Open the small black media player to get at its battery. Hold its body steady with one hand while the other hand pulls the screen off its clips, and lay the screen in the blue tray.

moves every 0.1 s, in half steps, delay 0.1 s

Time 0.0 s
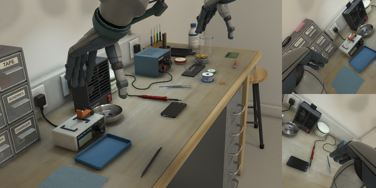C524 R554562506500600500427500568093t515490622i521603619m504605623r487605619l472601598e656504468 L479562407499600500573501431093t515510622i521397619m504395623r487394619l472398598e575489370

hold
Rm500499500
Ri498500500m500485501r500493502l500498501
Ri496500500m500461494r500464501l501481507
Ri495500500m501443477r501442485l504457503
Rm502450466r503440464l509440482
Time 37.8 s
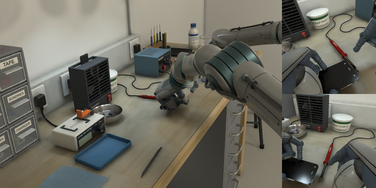C524 R532619536472582450412499548031t515512622i515581623m506536586r492531578l482532570e622564485 L522626515525591533587494451023t516483607i516421607m507468569r492471563l482469556e544557404

R481506470t500499501i500502500m500501501r500500501l500500501 L504520498501500506500
R479508470500498500500t500499500m500500501 L502516500501500506500e504504502
R481512472500496500500 L500512500503500506500e500502500
R483518474 L502510498504500504500e502498500
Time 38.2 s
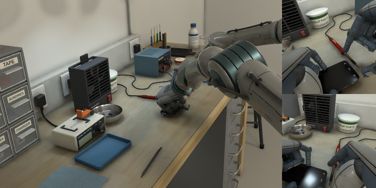C524 R528620530473582450411499546029t515514622i515581623m506536586r492531578l482532570e622562484 L522631515521592534587499451024t516483607i516421607m507468569r492471563l482469556e546557405

R486522478500498500500 L502506498502500504500e502498500
R491522487500498500500 Le502500502
R497522494500496500500
R498516498500496502500
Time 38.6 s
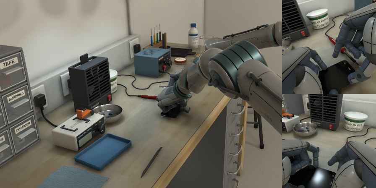C524 R525625525474582449410499544030t515513622i515581623m506536587r492531578l482532571e620563484 L522632515518592536587502451024t516483607i516421607m507468569r492471563l482469556e546557405

R500510498
Lt499494498
R500500500
hold
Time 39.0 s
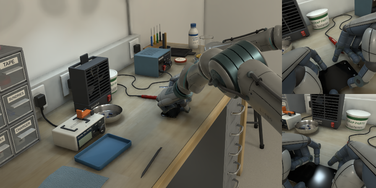C524 R525627524475582449409499542030t515513622i515581623m506536587r492531578l482532571e620565484 L522632515518592536587502451023t516483607i516421607m507468569r492471563l482469556e546557405

hold
hold
R500502500 L500500500
L500502500
R500502500
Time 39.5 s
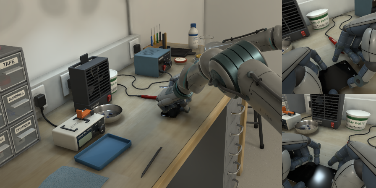C524 R525627525474582449409498542030t515513622i515581623m506536587r492531578l482532571e619565484 L522632515518592536587502451023t515482607i516420607m507468569r492471563l482469556e546557405

R500502500
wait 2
R500502500
R502506498
R502506498
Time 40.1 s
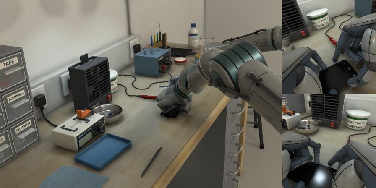C524 R525628525475582449409498542031t515513622i515581623m506536587r492531578l482532571e619566484 L522632515518592536587502451023t515482607i516420607m507468569r492471563l482469556e546557405

R502506500
R500504500
Rt498499501
hold
hold
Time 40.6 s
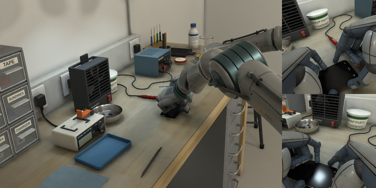C524 R525628524475582449409499542031t516513622i515582623m506536587r492531578l482532571e620566484 L522632515518592536587502451023t515482607i516420607m507468569r492471563l482469556e546557405

Rt499501500i499496500
Ri500496500
R500502500t500503499i500501500
Rt500510498i500494500m500500499r500500498l501500499
Rt501517497i501487499m500498496r500499496l501499496
Rt501520497i502481499l502499496
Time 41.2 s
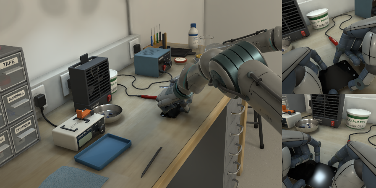C524 R525629524475582449409499542030t516513622i515581623m506536586r492531578l482532570e620566484 L522632515518592536587502451023t515482607i516420607m507468569r492471563l482469556e546557405

Rt500516497i502484499m500498496r500499496l502499496
Rt499510498i500490499m500498496r500499496l502500496
Rt499511498i500493499m500498496r500499496l501499496
R500504500t499512498i500491499m500499496r500499496l501500497
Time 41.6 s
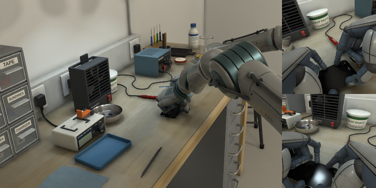C524 R525628524474582449410498543019t517519621i516573623m506533581r492530573l483531564e620565484 L522632515518592536587502451023t515482607i516420607m507468569r492471563l482469556e546557405

Rt499513498i500490499m500499496r500499496l500500497
Rt499514497i500489498m500499496r500499496
Rt500515496i501487498m500499496r500499496l500500498
Rm500500496r500499496l501500498
hold
Rm500500497r500500497l500501498
L500500500498500498500
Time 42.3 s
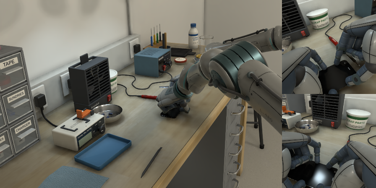C524 R525628524474582449409498542018t517520621i516573623m506532573r492528567l483530558e620565484 L522632515518592536587502451023t515482607i516420607m507468569r492471563l482469556e546557405

Rm500500498r500501498 L498500500498500496500
L498498502498500496500
Rr499501498 L500498500498500496500
hold
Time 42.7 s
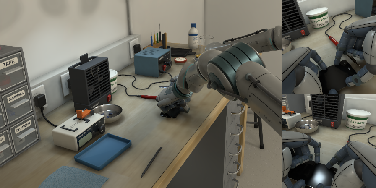C524 R525628524474582449409498542018t517520621i516573623m507532571r492529565l483531557e620565484 L522632515520592535587500451023t515482607i516420607m507468569r492471563l482469556e545558405

hold
hold
L498498500498500498500
L498498500498500496500
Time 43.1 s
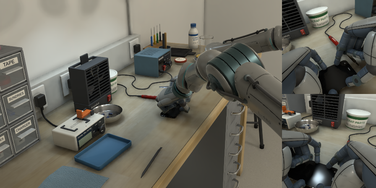C524 R525628524475582448409498542018t517520621i516573623m507532571r492529564l483531557e620565484 L522632515521591535587499451023t515482607i516420607m507468569r492471563l482469556e545558405

L498498500499500494500
L500496500497500494500
L500498500
hold
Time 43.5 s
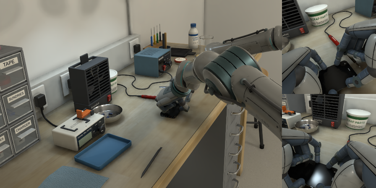C524 R525628524475582448409499542018t518520621i516573623m507532571r492529564l483531557e620565484 L522632515524591533587495451023t515482607i516420607m507468569r492471563l482469556e543559405

hold
L500498500
hold
L500496500
R498504500
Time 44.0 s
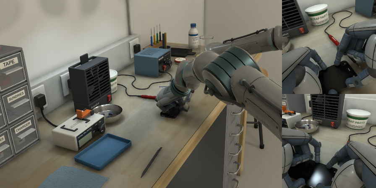C524 R525628524475582448409499542018t518520621i516573623m507532571r492529564l483531557e620565484 L522632515524591533587495451023t515482607i516420607m507468569r492471563l482469556e543560405

hold
hold
hold
hold
R500500500
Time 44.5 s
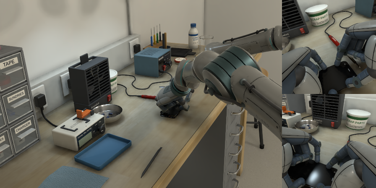C524 R525628524475582448409498542017t518520621i516572623m507532570r492529564l483531557e620565484 L522631515524591533587495451023t515482607i516420607m507468569r492471563l482469556e543560405

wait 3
Rr500500499
R500502500t498509498i500493499m500501503r500500502l501499504 L500500500
R500504500t498499500i500503500m500501506r500501506l501498507
Rt497492501i499510500m500503513r500500509l500501509
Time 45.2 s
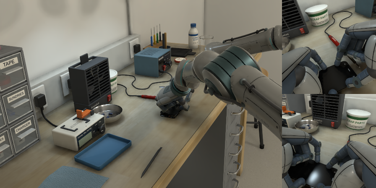C524 R525628524475582448409499542017t517520621i516573623m507532571r492529565l483531557e620565484 L522631515524591533587495451023t515482607i516420607m507468569r492471563l482469556e543559405

Rt497491501i499511500m500502508r499502510l500501507
Rt497490501i499511500
Rt497491500i500504499m500501503r500501503l500501502
R500504500t497493500i500501500m500501503r500501502l499501505
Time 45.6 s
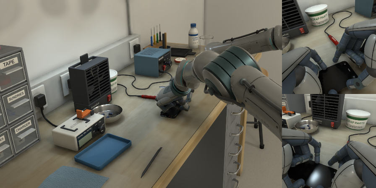C524 R525628524475582449410499543030t517514622i515584623m507534581r491530576l483531566e620565484 L522631515524591533587495451023t515482607i516420607m507468569r492471563l482469556e543559405

R498500502500500500500t499498500i500499500m500502505
Rt500502500
R500496500t501503500i500499500 L500498500
R500494500
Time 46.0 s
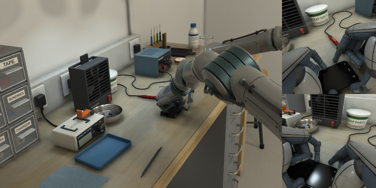C524 R525628525475582449409499542036t514509622i515584623m507536586r491531579l482532570e619566484 L522631515524591533587495451023t515482607i516420607m507468569r492471563l482469556e543559405

R500492500 L500496500
R502488504 L500494500
R505484511 L500490500
R514476525 L500486500
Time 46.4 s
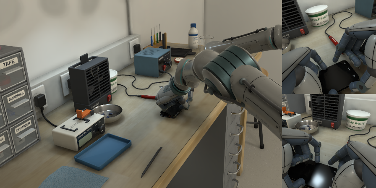C524 R525626525475582449409499542034t515511622i515584623m507537587r491532579l482532571e620565484 L522630515524591533587495451023t515482607i516420607m507468569r492471563l482469556e543559404

R518470538 L500480500
R521468548 L500474500
R519472546 L500472500
R513484527 L500482500
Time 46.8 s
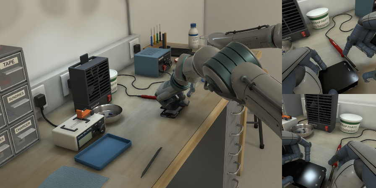C524 R529620533475582449409499542034t515511622i515584623m507537587r491532579l482532571e618568484 L522626515524591533587495451023t515482607i516420607m507468569r492471563l482469556e543557404

R505496509
hold
hold
R506496501502500498500 L487490485500502500500
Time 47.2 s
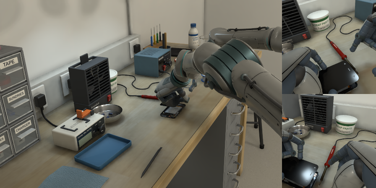C524 R531618536475582448409499542034t515511622i515584623m507537587r491532579l482532571e615572483 L522624515524591533587495451023t515482607i516420607m507468569r492471563l482469556e543556403

R514492503506500497500 L471482467500504502500
R522486504506500497500 L453474449
R530484505506500497500 L442474434500504500500e452454443
R532482505506500497500 L433480427500504500500e446460434
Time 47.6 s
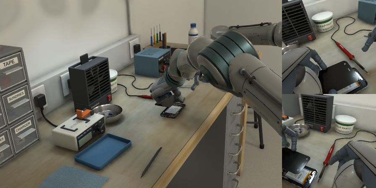C524 R534617537476584451409499542034t515511622i515584623m507537587r491532579l482532571e619567484 L516620509524591533586495449023t515482607i516420607m507468569r492471563l482469556e539549398

R532482505507500495500 L431488425500504500500e450470435
R530482505507500495500 L433494425500504500500e452480435
R529482507506500497500 L431498425500504500500e453488433
R531482507506498497500 L431502425500504500500e455496433
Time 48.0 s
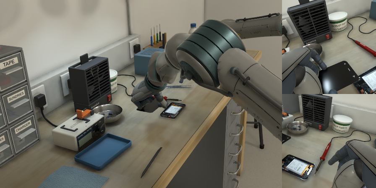C524 R540613538479587456409500542034t515511622i515584623m507537587r491532579l482532571e626559485 L502617492525591533585496447023t515482607i516420607m507468569r492471563l482469556e527542384

R531484507506498497500 L431502425500504502500e455502431
R530484505506500497500 L433502425500504500500
R530482505506500497500 L431502425500504500500
R531482507507500495500 L431506425500504500500
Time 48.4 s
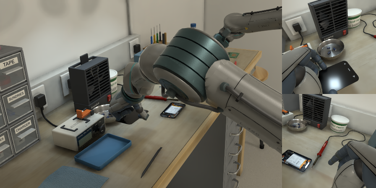C524 R547609540481590460409500542034t515511622i515584623m507537587r491532579l482532571e632553485 L487618475526591532583496444023t515482607i516420607m507468569r492471563l482469556e518542368

R529484507507500495500 L433510427498504502500
R526486505506500497500 L440512434498504502500e472532439
R522488504506500497500 L451512447500504500500
R518490504506500497500 L464510462
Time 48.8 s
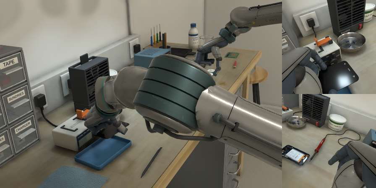C524 R554606541484592465409500542034t515511622i515584623m507537587r491532579l482532571e637549484 L473620460526591531581497442023t515482607i516420607m507468569r492471563l482469556e510547354

R512494503506500497500 L477508474500502500500
R506498501 L489504487
R502498500502498498500 L496502496
R500500500
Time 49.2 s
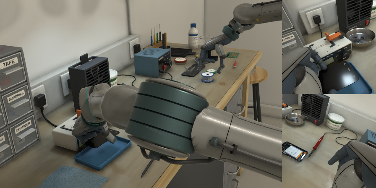C524 R557604542486594469409500542034t515511622i515584623m507537587r491532579l482532571e640546483 L467622453527591531580497440023t515482607i516420607m507468569r492471563l482469556e508551348

R498502500500500500500
hold
R500500500 L500502500
L504520498
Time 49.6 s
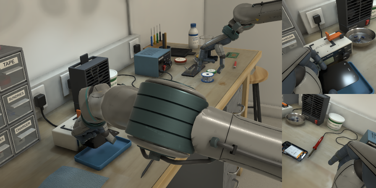C524 R556604542486594469409500542034t515511622i515584623m507537587r491532579l482532571e639546483 L467622453527591531580497440023t515482607i516420607m507468569r492471563l482469556e508551348

L508536497
L508536497
L504526498
L502514500
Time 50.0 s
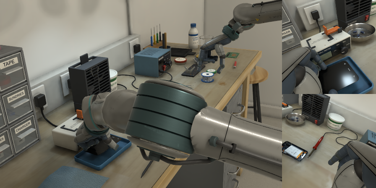C524 R556605542486594469409500542034t515511622i515584623m507537587r491532579l482532571e639546483 L468628453527591530580496440023t515482607i516420607m507468569r492471563l482469556e508552349

hold
hold
hold
L500502500
L500506500
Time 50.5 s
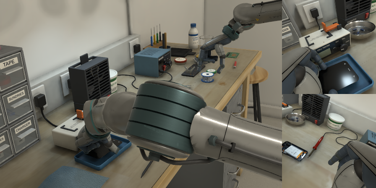C524 R557604542486594469409500542034t515511622i515584623m507537587r491532579l482532571e639546483 L468629453527591531580497440023t515482607i516420607m507468569r492471563l482469556e508552350

L500510500
L500512500
L500512500
L500512500
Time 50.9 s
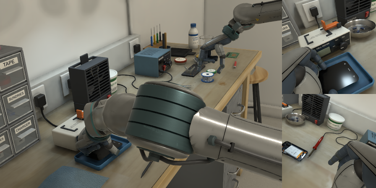C524 R557604542486594469409500542034t515511622i515584623m507537587r491532579l482532571e639546483 L469631453527591531580496440023t515482607i516420607m507468569r492471563l482469556e508553350

L500500500
hold
hold
hold
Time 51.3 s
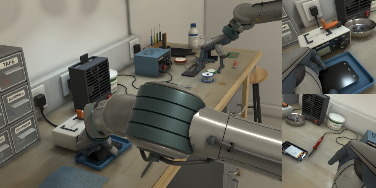C524 R556605542486594469409500542034t515511622i515584623m507537587r491532579l482532571e639546483 L468632453527591530580496440023t515482607i516420607m507468569r492471563l482469556e508553350

hold
hold
L498502502
L496504502
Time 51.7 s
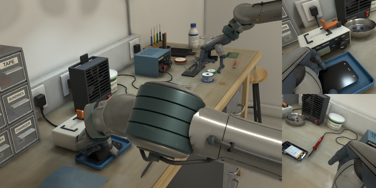C524 R557604542486594469409500542034t515511622i515584623m507537587r491532579l482532571e639546483 L468632453527591531580496440023t515482607i516420607m507468569r492471563l482469556e508553350

hold
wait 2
Lt500497499i501504499
L498500502t499500500i500501500l500500499
L498498502t499503501i499498503l499500500
